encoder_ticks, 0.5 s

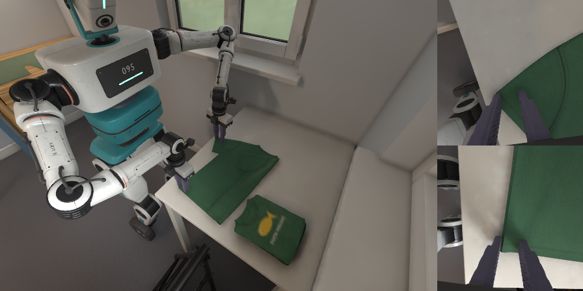R joints 67 26 -95 109 -115 82 6, 352 -66 780, -1 0 -100, 98 -19 -1, 30. L joints 88 60 -122 123 69 -63 148, 332 262 781, 0 0 -100, 98 -19 0, 30. Torso joints 377. Base. Camera 737 -383 1507, -38 59 -72, 85 53 -1
2808,2347,962,3289,745,2985,2116,30,3044,2729,659,3448,2830,1335,3730,30,377,0,0,2048

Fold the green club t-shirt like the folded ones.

2801,2346,958,3281,738,2978,2113,30,3034,2722,658,3440,2823,1342,3733,30,377,0,0,2048
